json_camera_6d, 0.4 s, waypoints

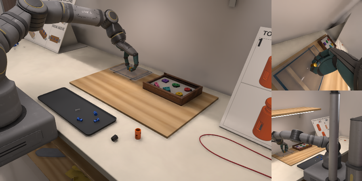R -22 -96 981, -1 88 47, 79 29 -54, 9, tips 13 29 104, 20 50 105, 5 51 105. Base. Camera 1165, 1 -88 -47
{"arm": {"position": [-0.022, -0.096, 0.981], "rotation": [0.617, -0.362, 0.698, 0.787, 0.295, -0.542], "gripper": 0.009, "thumb": [0.013, 0.029, 0.104], "index": [0.020, 0.050, 0.105], "middle": [0.005, 0.051, 0.105]}, "base": [0.000, 0.000, 0.000]}

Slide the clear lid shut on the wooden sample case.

{"arm": {"position": [-0.022, -0.111, 0.972], "rotation": [0.617, -0.363, 0.698, 0.787, 0.295, -0.542], "gripper": 0.000, "thumb": [0.014, 0.040, 0.100], "index": [0.019, 0.043, 0.103], "middle": [0.004, 0.046, 0.103]}, "base": [0.000, 0.000, -0.001]}
